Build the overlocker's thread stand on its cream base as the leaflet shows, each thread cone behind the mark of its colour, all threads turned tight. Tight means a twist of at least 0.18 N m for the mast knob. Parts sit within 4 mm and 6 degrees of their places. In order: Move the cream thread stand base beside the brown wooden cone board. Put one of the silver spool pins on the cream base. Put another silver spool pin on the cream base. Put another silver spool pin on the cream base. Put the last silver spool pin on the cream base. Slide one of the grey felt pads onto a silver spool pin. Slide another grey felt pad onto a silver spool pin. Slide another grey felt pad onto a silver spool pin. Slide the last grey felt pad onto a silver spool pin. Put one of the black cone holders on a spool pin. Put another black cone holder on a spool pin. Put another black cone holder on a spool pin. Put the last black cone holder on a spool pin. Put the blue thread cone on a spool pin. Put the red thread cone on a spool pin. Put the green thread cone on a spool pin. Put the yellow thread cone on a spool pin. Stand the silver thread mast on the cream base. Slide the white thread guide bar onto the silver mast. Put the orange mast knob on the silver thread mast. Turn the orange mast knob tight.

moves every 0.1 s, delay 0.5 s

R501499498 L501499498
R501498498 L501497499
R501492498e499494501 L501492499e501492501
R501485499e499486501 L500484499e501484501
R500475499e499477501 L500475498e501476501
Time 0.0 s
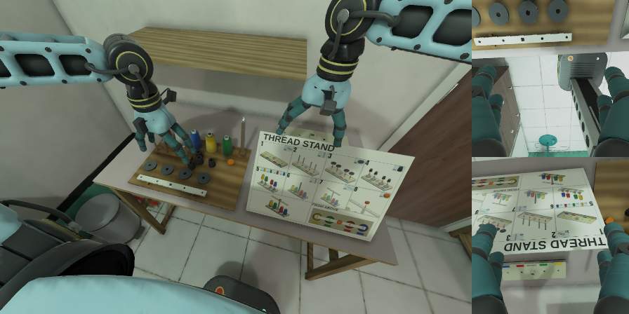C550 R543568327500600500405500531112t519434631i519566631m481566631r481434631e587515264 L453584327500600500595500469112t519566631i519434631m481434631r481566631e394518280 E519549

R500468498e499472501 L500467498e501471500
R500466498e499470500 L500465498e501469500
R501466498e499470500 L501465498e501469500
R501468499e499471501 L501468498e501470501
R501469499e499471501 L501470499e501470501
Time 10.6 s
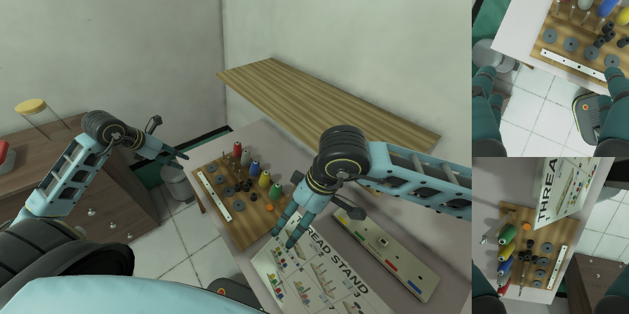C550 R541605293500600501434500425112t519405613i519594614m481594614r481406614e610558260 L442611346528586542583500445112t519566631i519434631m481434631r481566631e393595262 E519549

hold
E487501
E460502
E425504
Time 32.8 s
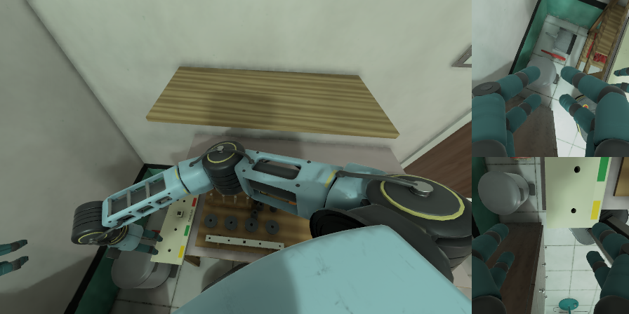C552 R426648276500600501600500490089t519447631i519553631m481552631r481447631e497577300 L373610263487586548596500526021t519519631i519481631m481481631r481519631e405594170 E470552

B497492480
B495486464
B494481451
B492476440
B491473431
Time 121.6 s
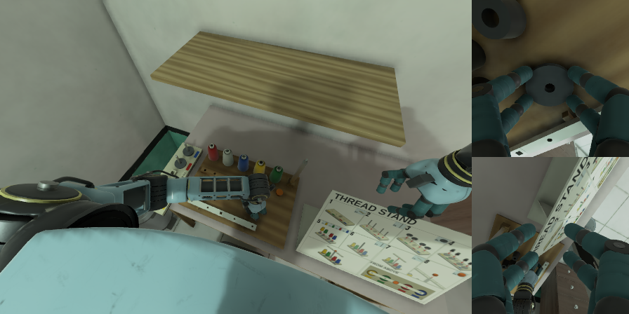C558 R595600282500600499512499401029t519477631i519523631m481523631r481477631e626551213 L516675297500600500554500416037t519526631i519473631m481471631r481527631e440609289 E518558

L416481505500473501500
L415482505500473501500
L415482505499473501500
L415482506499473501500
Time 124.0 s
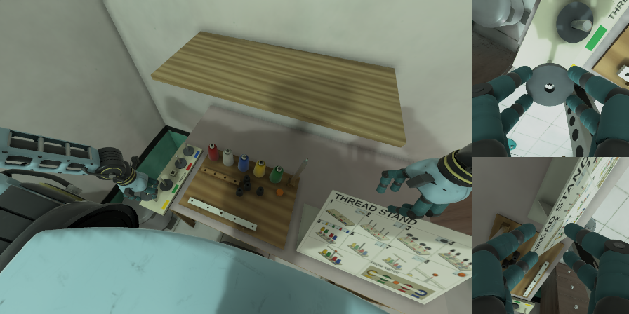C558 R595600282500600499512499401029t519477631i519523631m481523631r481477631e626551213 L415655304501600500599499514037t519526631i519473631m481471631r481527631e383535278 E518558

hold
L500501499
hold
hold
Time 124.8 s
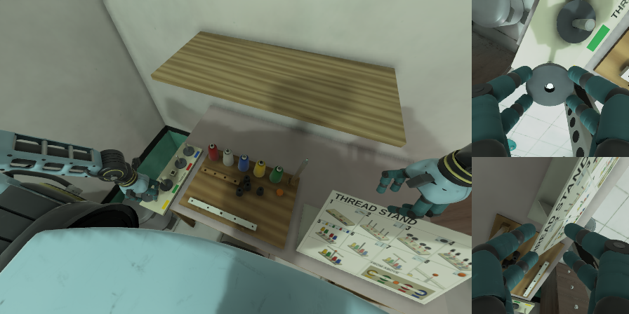C558 R595600282500600499512499401029t519477631i519523631m481523631r481477631e626551213 L416657304501600500599499514037t519526631i519473631m481471631r481527631e382538278 E518558

L500543499
L500540499
L500533499t499494499i500509498m500510498r500491498
L500521499t500498499i500503499m500503499r500497499
Lt500501500i500499500m500499500r500501500
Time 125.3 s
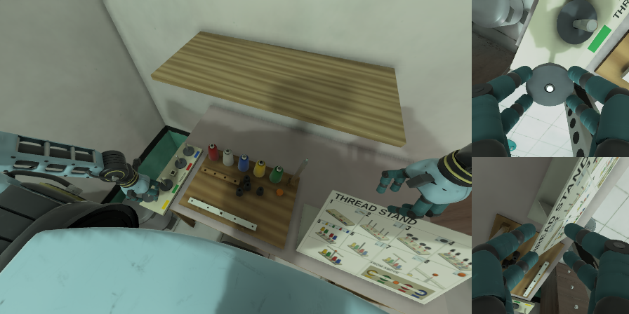C558 R595600282500600499512499401029t519477631i519523631m481523631r481477631e626551213 L415661304501600500599499514037t519526631i519473631m481471631r481527631e381543278 E518558

Lt500503500i500497500m500497500r500503500
Lt500505500i500495500m500495500r500505500
Lt500507500i500493500m500494500r500506500
Li500493500m500494500
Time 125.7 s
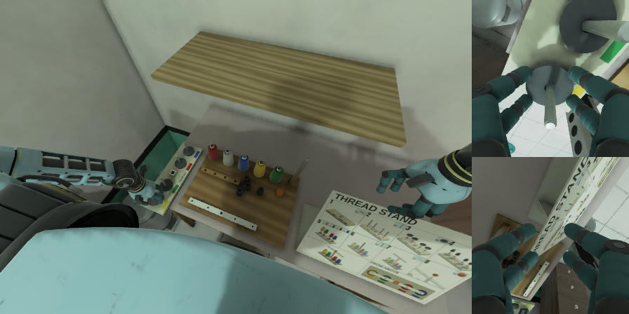C558 R595600282500600499512499401029t519477631i519523631m481523631r481477631e627551213 L416673304501600499599499514037t519526631i519473631m481471631r481527631e381555277 E518558

Lt500503500i500493500m500494500r500503500
Lr500501500
Li500495500
hold
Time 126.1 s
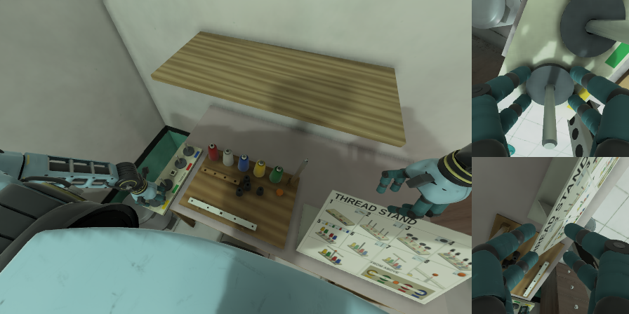C558 R595600282500600499512499401029t519477631i519523631m481523631r481477631e626551213 L416674304501600500599499514043t519530631i519471631m481468631r481531631e381556277 E518558

Li500498501
L500500499
Li500500501
Li500501500m500503500
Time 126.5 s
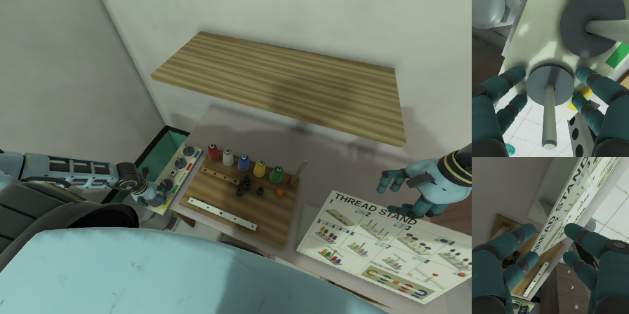C558 R595600282500600499512499401029t519477631i519523631m481523631r481477631e626551213 L416674304501600500599499514054t519534631i519464631m481463631r481534631e381556277 E518558

L500498499i500501500m500504500
L500486499i500502500
L501469499
L505449500500502500500i500502500
L513437500500506500500t499494500i500506500m500506500r500494500
L533439502500514500500t499489500i500512500m500512500r500489500
L553450503500523500500t500497500i500504500m500504500r500496500
L570471505500530500500t500494499i500510498m500510498r500490498
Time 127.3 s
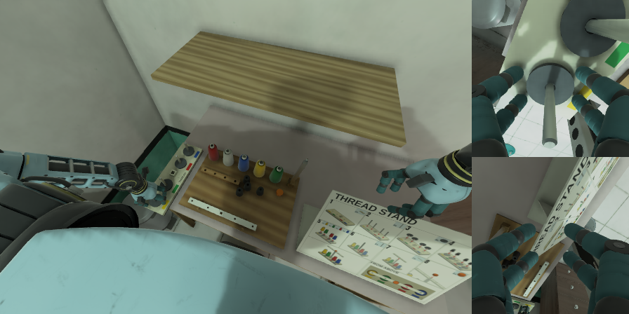C558 R595600282500600499512499401029t519477631i519523631m481523631r481477631e627551213 L416673304501600500599499514054t519534631i519464631m481465631r481534631e381553277 E518558

L580488506500535500500t500499500i500502500m500501500r500499500
L585501508500537500500t500495500i500507499m500506499r500494499
L586507508500537500500i500502501m500502501r500499501e526618505
L587509508501537499500t500498500i500504500m500504500r500496500e544612510
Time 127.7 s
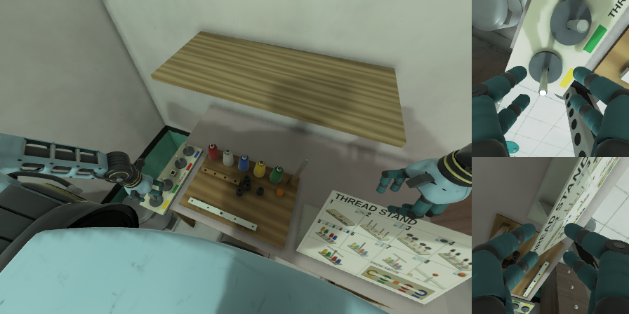C558 R595600282500600499512499401029t519477631i519523631m481523631r481477631e626551213 L421655305500600500600500506040t518527631i519471631m481472631r481528631e382539278 E518558

L589510508501537499500t500501500i500499500m500499500r500501500e559596518
L591510507501538499500t500500501i500499500m500499500r500500501
L591510507501538500500i500499500r500501500
L590510507501538500500t500499500
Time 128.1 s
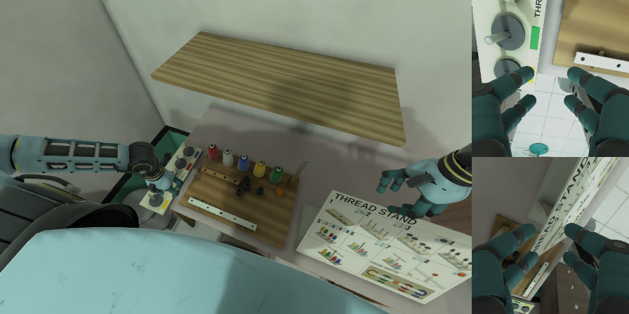C558 R595600282500600499512499401029t519477631i519523631m481523631r481477631e626551213 L444651307500600499595500470032t518524631i519476631m481476630r481524630e384566279 E518558

L589510506501538499500
L588510506501538499500
L588510506500538499500
L586510507500537499500e583506520
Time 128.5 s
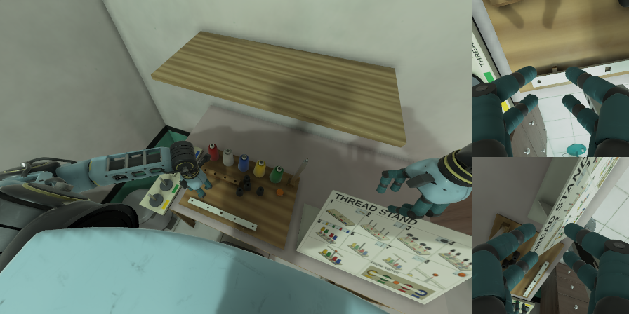C558 R595600282500600499512499401029t519477631i519523631m481523631r481477631e626551213 L471655310500600499577499436030t519524631i519477631m481477631r481523631e402593285 E518558

L581511506500535499500
L565514505501528498500
L546516503501520498500
L525513501501512498500
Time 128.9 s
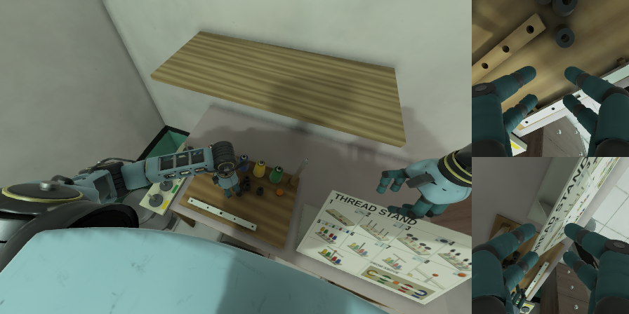C558 R595600282500600499512499401029t519477631i519523631m481523631r481477631e626551212 L498658312500600499546500411029t519523631i519477631m481477631r481523631e427602294 E518558

L511508500
hold
hold
hold
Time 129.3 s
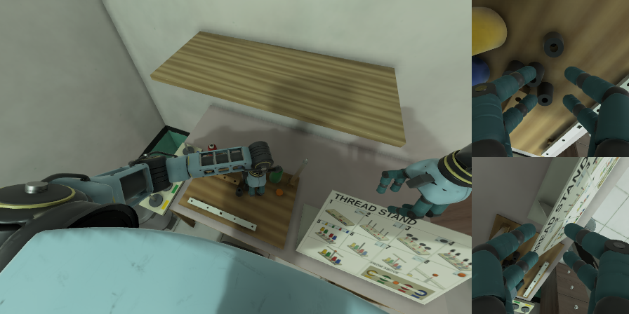C559 R595600281500600499512499401029t519477631i519523631m481523631r481477631e626551212 L521662314499600499512499401029t519523631i519477631m481477631r481523631e448602298 E518558

hold
hold
hold
L498500500
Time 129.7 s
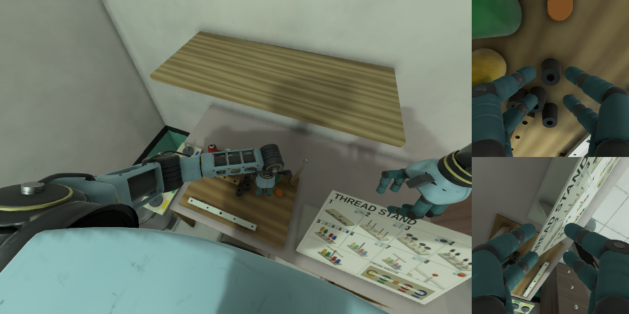C558 R595600281500600499512499401029t519477631i519523631m481523631r481477631e626551212 L526665315500600500505500400029t519523631i519477631m481477631r481523631e451602298 E518558

hold
hold
L498500499
hold
hold
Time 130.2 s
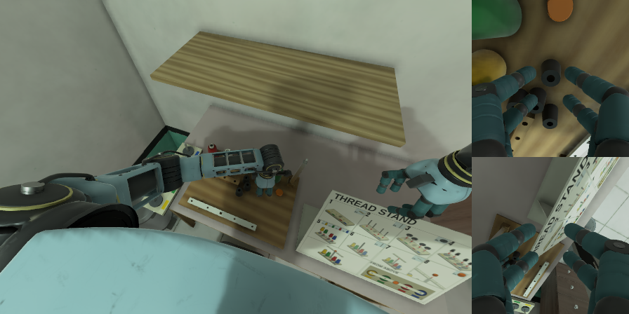C558 R595600281500600499512499401029t519477631i519523631m481523631r481477631e626551212 L526665315501600500505500400029t519523631i519477631m481477631r481523631e451602298 E518558

hold
L499508499
L498516499
L499524499
L498528499
L499526499
L499522499
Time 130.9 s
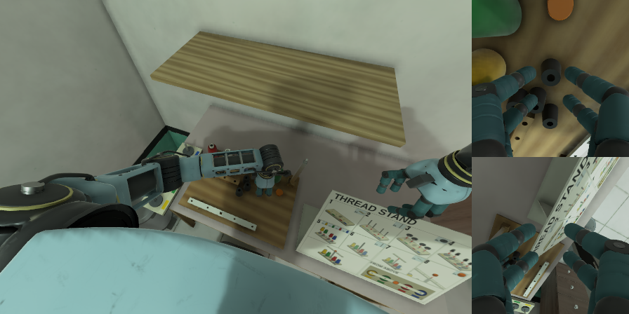C558 R595600282500600499512499401029t519477631i519523631m481523631r481477631e626551212 L526665315501600500505500400029t519523631i519477631m481477631r481523631e451602298 E518558

L499513499
hold
hold
Lt500495500i500504500m500504500r500496500
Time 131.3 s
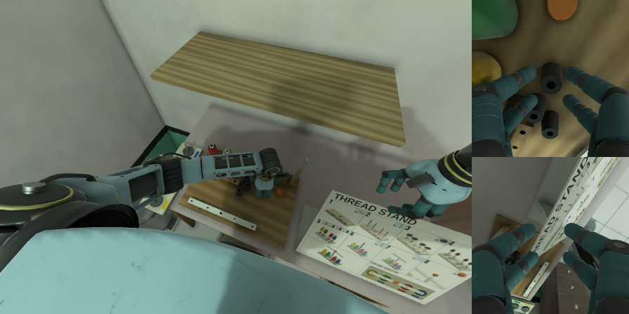C558 R595600282500600499512499401029t519477631i519523631m481523631r481477631e626551212 L526672315500600500505500400029t519523631i519477631m481477631r481523631e452603297 E518558

hold
Li500504500
Lt500495500i500504500m500504500r500496500
Li500504500m500504500r500496500
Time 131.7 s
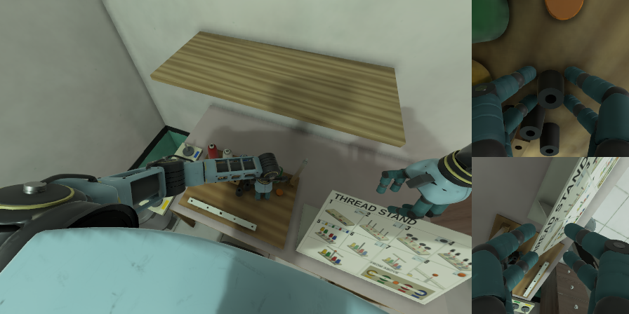C558 R595600282500600499512499401029t519477631i519523631m481523631r481477631e626551212 L526677315500600500505500400029t519523631i519477631m481477631r481523631e453603296 E518558

Lt500496500i500504500r500496500
Lt500495500i500504500m500504500r500496500
Li500504500m500504500r500496500
Lt500495500i500504500r500496500
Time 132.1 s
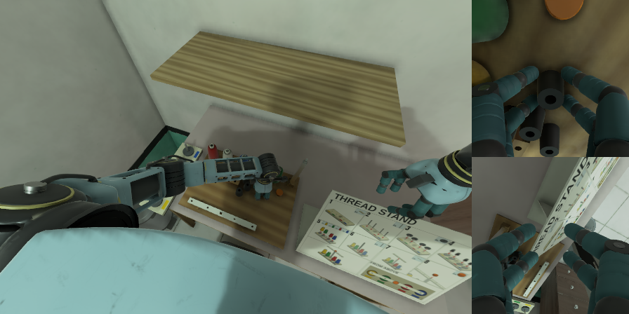C558 R595600282500600499512499401029t519477631i519523631m481523631r481477631e626551212 L526677315501600500505500400021t519518631i519481631m481480631r481520631e453603296 E518558

Lt500495500i500504500m500504500r500496500
Lt500501500i500505500m500499500r500496500
Lt500501500i500505500r500501500
Li500505500r500501500
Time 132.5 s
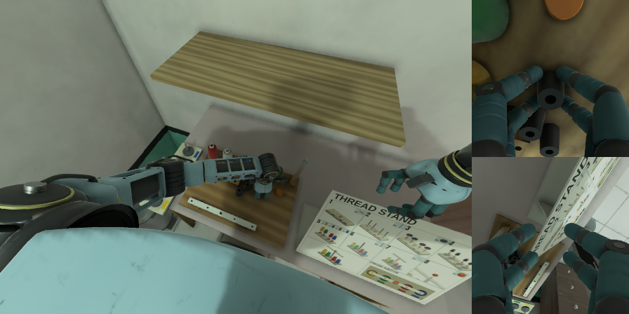C558 R595600282500600499512499401029t519477631i519523631m481523631r481477631e626551212 L526677315501600500505500400011t519512631i519485631m481484631r481515631e453603296 E518558

Li500506500
Li500506499
Lt500496499i500505498m500504499r500495499
Lt500493497i500509495m500509497r500490496
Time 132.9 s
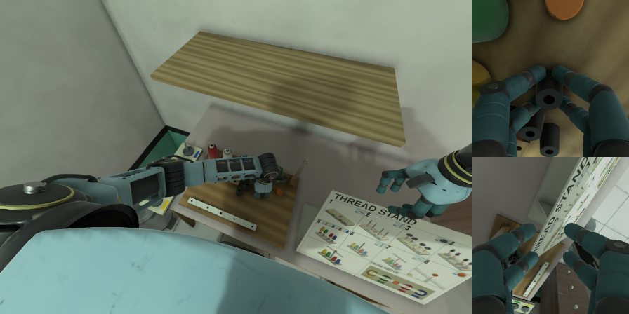C558 R595600282500600499512499401029t519477631i519523631m481523631r481477631e626551212 L526677315501600500505500400006t519510631i519488631m481486631r481512631e453603296 E518558

Lt500491496i500513493m500513495r500486494
hold
L499500499t500494498i500511495m500508497r500489496
Lt500496498i500508496m500506498r500492497
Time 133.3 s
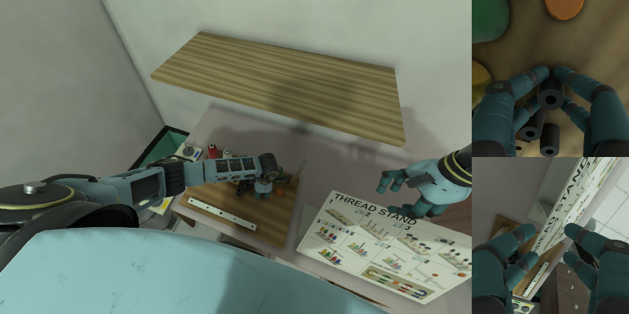C558 R595600282500600499512499401029t519477631i519523631m481523631r481477631e626551212 L526677315501600500505500400004t519511631i519491632m481485631r481514631e453603296 E518558

hold
hold
L498485500t499496499
L495470501500499500500e491497505
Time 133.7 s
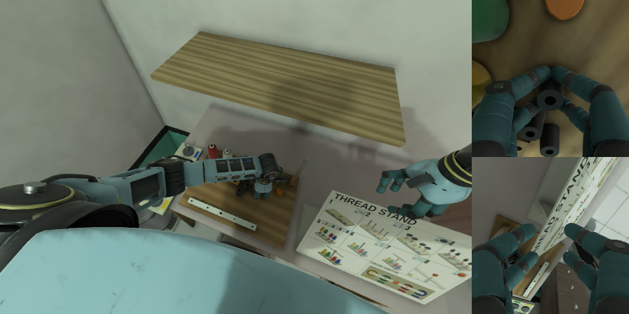C558 R595600282500600499512499401029t519477631i519523631m481523631r481477631e626551212 L526677315501600500505500400000t519508630i519493631m481489630r481511630e453603296 E518558

L481455505500494500500e476496508
L464451509500488500500
L444459514500482500500t500495498i500510496m500508497r500489496
L430471518500478501500t500494497i500512495m500510496r500488495
